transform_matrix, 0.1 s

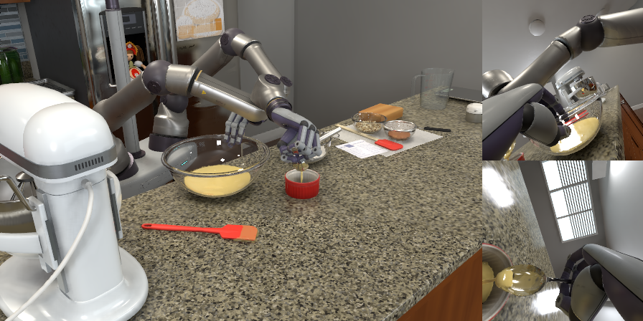R 765 -282 115, 16 -68 -71, 93 -13 33, 0, tips 18 42 113, 23 53 113, 5 31 99, -10 29 100. L 498 -138 86, -2 -77 -63, -15 63 -76, 4, tips 17 -43 137, 24 -67 138, 6 -60 138, -13 -67 134. Camera 1148 -1169 542, -47 79 -39, 87 50 -4
right matrix: 0.320 0.934 0.161 0.765 0.721 -0.130 -0.681 -0.282 -0.615 0.334 -0.715 0.115; gripper: 0.000; thumb: 0.018 0.042 0.113; index: 0.023 0.053 0.113; middle: 0.005 0.031 0.099; ring: -0.010 0.029 0.100
left matrix: -0.988 -0.151 -0.018 0.498 -0.081 0.627 -0.774 -0.138 0.128 -0.764 -0.632 0.086; gripper: 0.004; thumb: 0.017 -0.043 0.137; index: 0.024 -0.067 0.138; middle: 0.006 -0.060 0.138; ring: -0.013 -0.067 0.134

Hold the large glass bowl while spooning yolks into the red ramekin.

right matrix: 0.320 0.934 0.161 0.765 0.721 -0.130 -0.680 -0.282 -0.614 0.333 -0.715 0.115; thumb: 0.018 0.047 0.110; index: 0.023 0.052 0.111; middle: 0.005 0.031 0.101; ring: -0.011 0.029 0.100
left matrix: -0.988 -0.151 -0.016 0.498 -0.082 0.624 -0.777 -0.137 0.127 -0.767 -0.629 0.086; gripper: 0.000; thumb: 0.017 -0.051 0.134; index: 0.023 -0.061 0.137; middle: 0.005 -0.056 0.136; ring: -0.013 -0.066 0.133
